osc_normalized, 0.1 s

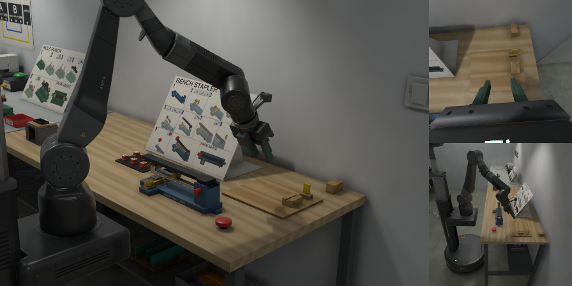R 537 -247 161, 53 1 -84, 1 -100 0, 44. Base. Camera -596 -1212 668, 67 68 -30, 72 -70 2

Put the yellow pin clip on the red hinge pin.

[0.133, -0.056, 0.000, 0.003, 0.035, 0.002, 0.21, 0.000, 0.000, 0.000]
